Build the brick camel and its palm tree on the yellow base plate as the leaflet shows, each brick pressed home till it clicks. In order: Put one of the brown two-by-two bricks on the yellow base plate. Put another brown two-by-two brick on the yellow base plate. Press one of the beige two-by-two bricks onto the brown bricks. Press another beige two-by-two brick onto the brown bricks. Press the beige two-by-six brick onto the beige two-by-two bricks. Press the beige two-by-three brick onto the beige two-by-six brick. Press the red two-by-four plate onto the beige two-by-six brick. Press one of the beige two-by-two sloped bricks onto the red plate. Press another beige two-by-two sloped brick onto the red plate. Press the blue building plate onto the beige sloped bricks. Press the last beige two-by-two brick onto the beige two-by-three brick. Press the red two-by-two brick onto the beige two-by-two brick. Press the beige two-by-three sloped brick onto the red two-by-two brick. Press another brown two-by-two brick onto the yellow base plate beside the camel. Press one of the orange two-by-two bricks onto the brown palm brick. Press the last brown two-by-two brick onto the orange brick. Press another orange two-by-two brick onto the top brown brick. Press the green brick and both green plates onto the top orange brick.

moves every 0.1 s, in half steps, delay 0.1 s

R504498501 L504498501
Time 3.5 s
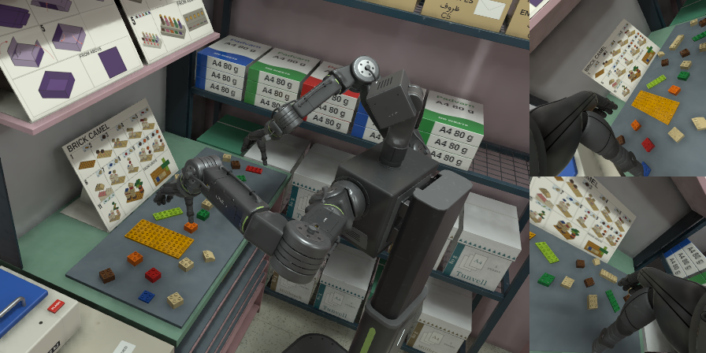C534 R521697570500600500428500569081t513490603i518589604m503590605r489590602l476588586e597626595 L473688480500600500573500431081t513510603i518411604m503411605r489410602l476412586e540647408

hold
Ri501500500r500491501l500498501
Rm501500500r500464495l502480506
R502500499i502500500m502500500r502447473l505455497 L502498499
Rr502458456l506449473
Rr502481463l503469461
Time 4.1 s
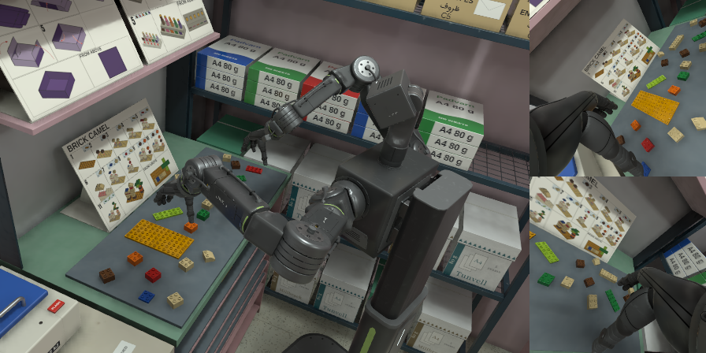C534 R521697570500600500428500569081t513490603i519589604m504590605r489552595l478564591e597626595 L473688480500600500573500431081t513510603i518411604m503411605r489410602l476412586e540647408

Rl502491469
Rl500500489
Rr500501496l501500496
Rr500501497
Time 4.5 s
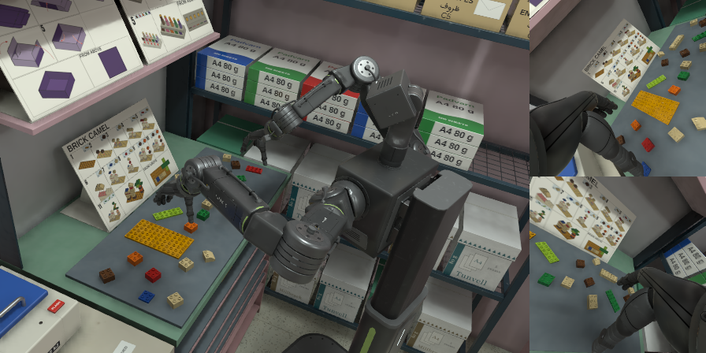C534 R521697570500600500428500569081t513489603i520589604m505590605r491533558l482532552e597626595 L473688480500600500573500431081t513510603i518411604m503411605r489410602l476412586e540647408

Rr500500499 Li501500500r500509501l500502501
Rr500500499 Lm501500500r500536496l502520506
Li502500500m502500500r502553473l505545497
Lr502543457l506551473
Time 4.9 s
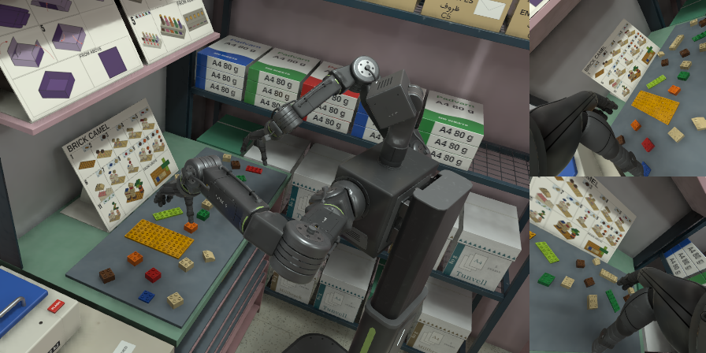C534 R521697570500600500428500569081t513489603i520589604m505590605r492533556l482532551e597626595 L473688480500600500573500431081t513510603i519411604m504411605r489436601l478426591e540647408

Lr502519463l503531461
Ll502509469
Ll500500489
Lr500499496l501500496
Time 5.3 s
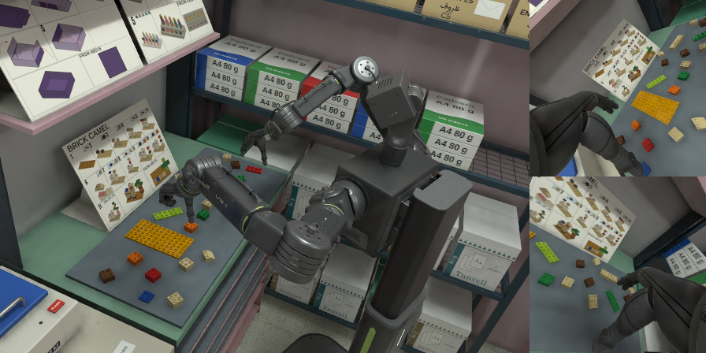C534 R521697570500600500428500569081t513489603i520589604m505590605r492533555l482532550e597626595 L473688480500600500573500431081t513511603i520411604m505411605r491467560l482468554e540647408

Lr500500498 B501503503
Lr500500498 B503511511
Lr500500499 B505522522
B507533533
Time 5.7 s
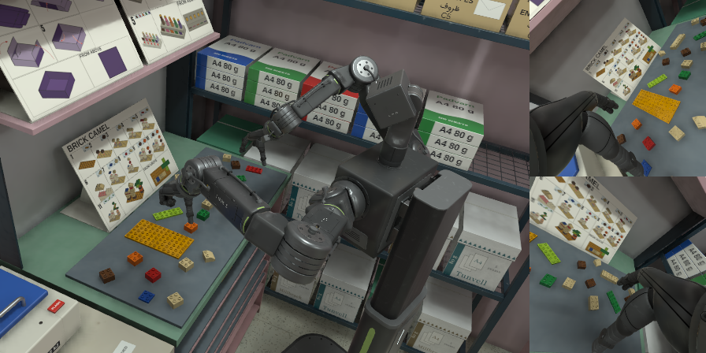C534 R519697568500600500427500568081t513489603i520589604m505590605r492533555l482532550e594626593 L472688477500600500574500432081t513511603i520411604m505411605r491467557l482468551e540647406

B509542542
B511549548
R501498496 B511553551
B511554553
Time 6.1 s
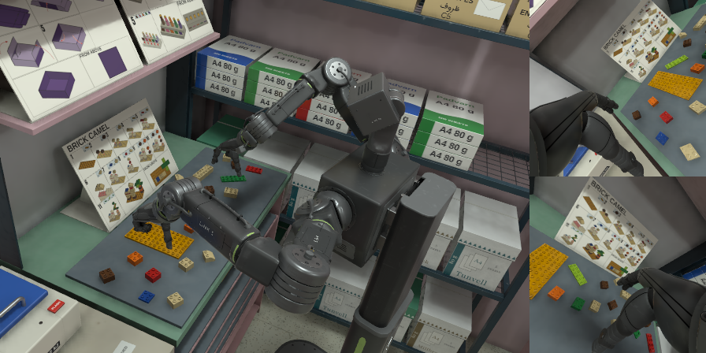C534 R496697545500600500419500559081t513489603i520589604m505590605r492533555l482532550e568626579 L461688449500600500581500442081t513511603i520411604m505411605r492467556l482468550e537647387

B511552552
B510548548
B509542542
B508534534
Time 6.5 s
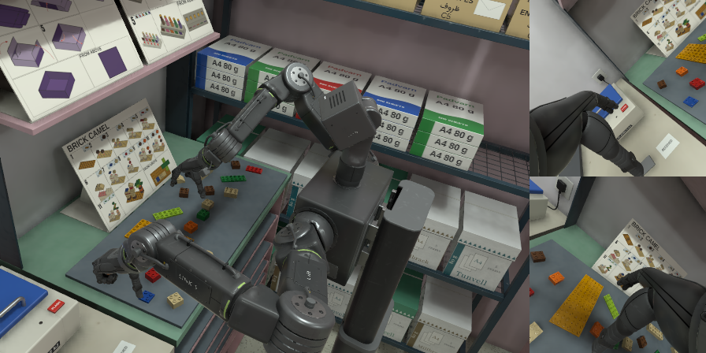C534 R472697511500600500411500545081t513489603i520589604m505590605r492533555l482532550e538625557 L452688411500600500589500455081t513511603i520411604m505411605r492467556l482468550e538647362

B506524524
B503513513
hold
hold
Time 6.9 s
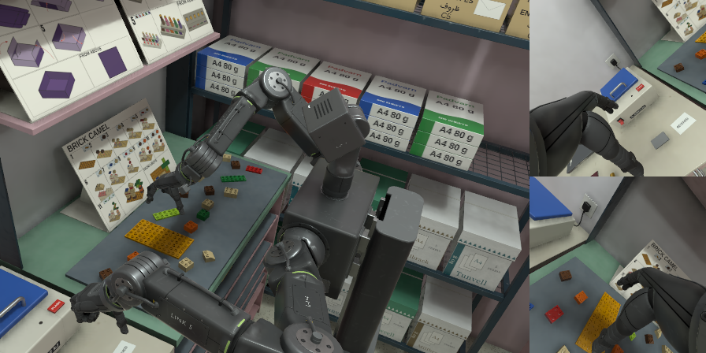C534 R462697493500600500408500538081t513489603i520589604m505590605r492533555l482532550e525625545 L450689391500600500592500462081t513511603i520411604m505411605r492467556l482468550e539647350

hold
hold
hold
hold
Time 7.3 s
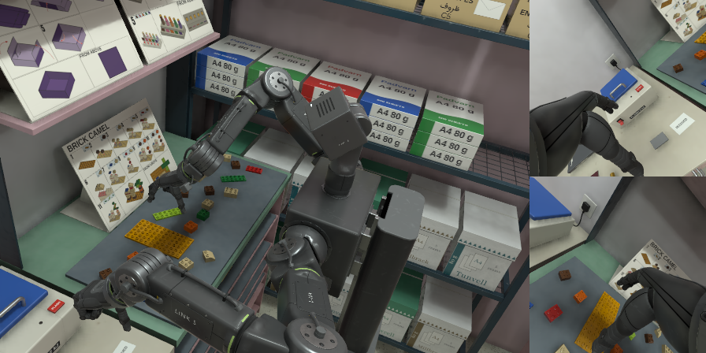C534 R463697494500600500408500538081t513489603i520589604m505590605r492533555l482532550e525626544 L451688392500600500593500462081t513511603i520411604m505411605r492467556l482468550e539647350

hold
hold
E498500
E481500
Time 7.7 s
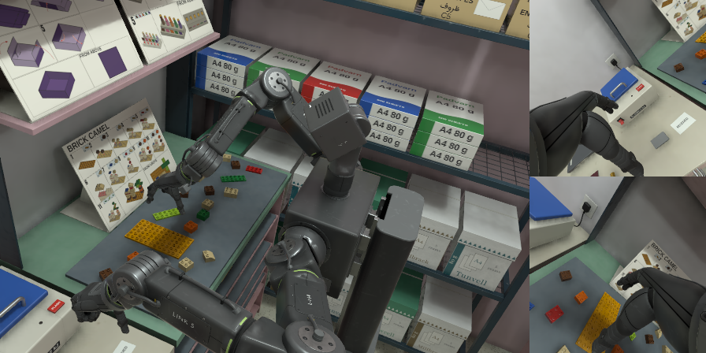C534 R463697494500600500408500538081t513489603i520589604m505590605r492533555l482532550e525626544 L451688392500600500593500462081t513511603i520411604m505411605r492467556l482468550e539647350

E451499
E419498
E399497
E400498
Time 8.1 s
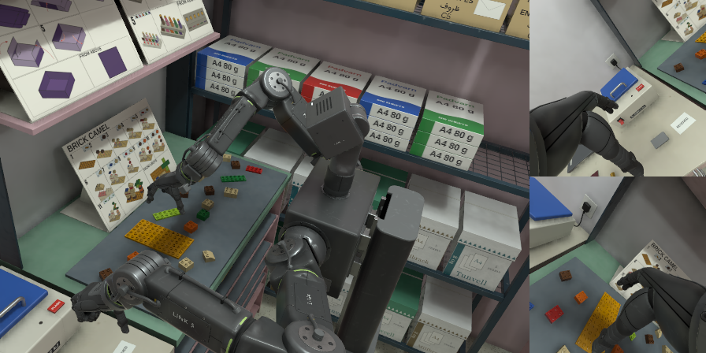C534 R463697493500600500408500538081t513489603i520589604m505590605r492533555l482532550e525626544 L451688392500600500593500462081t513511603i520411604m505411605r492467556l482468550e539647350

E421498
hold
hold
hold
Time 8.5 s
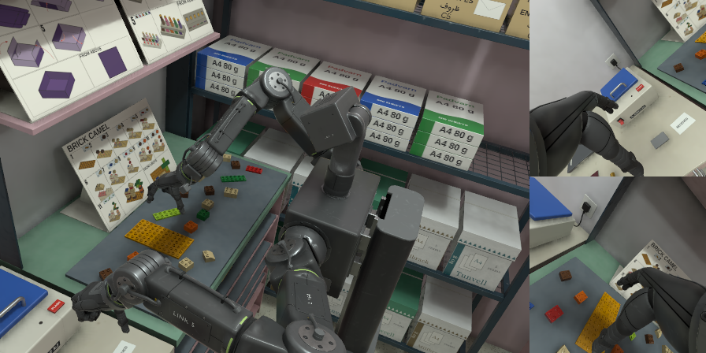C534 R463697494500600500408500538081t513489603i520589604m505590605r492533555l482532550e525626544 L451688392500600500593500462081t513511603i520411604m505411605r492467556l482468550e539647350

hold
hold
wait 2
L501500502
L499506510502504499500
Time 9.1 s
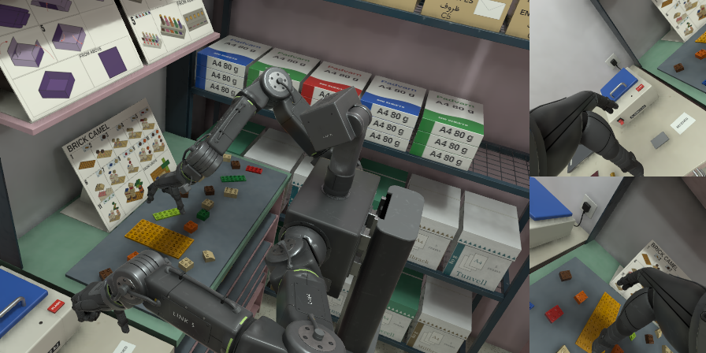C534 R463697494500600500408500538081t513489603i520589604m505590605r492533555l482532550e525626544 L451688392500600500593500462081t513511603i520411604m505411605r492467556l482468550e539647350

L495522528505514497500e471530493
L488540555509528495500e446556489
L480556587513542495500e420574493
L480568622513556495500e392586504
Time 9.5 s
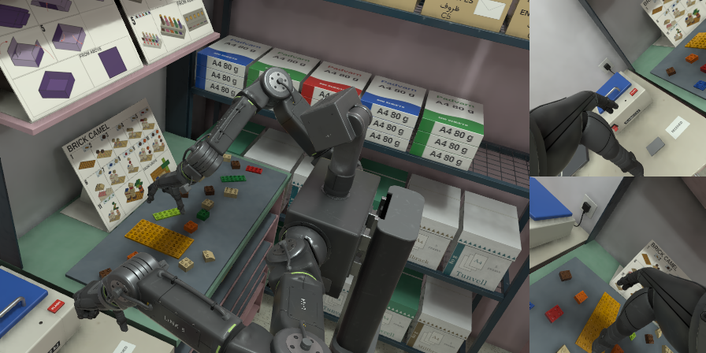C534 R463697494500600500408500538081t513489603i520589604m505590605r492533555l482532550e525626544 L449693398502600503588499453081t513511603i520411604m505411605r492467556l482468550e535651349

L482570655511568496500e368592520
L491562682509578500500e352588543
L503550699505586504500e345578563
L517538700500588509500e348558582
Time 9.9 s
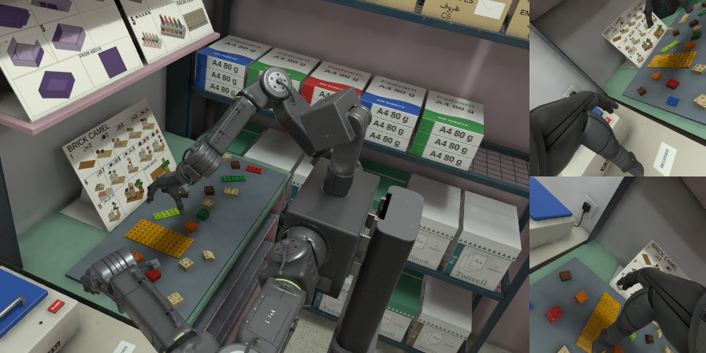C534 R463697493500600500408500538081t513489603i520589604m505590605r492533555l482532550e525626544 L446704424507599508563501422081t513511603i520411604m505411605r492467556l482468550e514666351

L529526688497584511500e363536591
L537514663494574513500e385516593
L536508629494560513500e411504583
L530502589495544512500e441498561
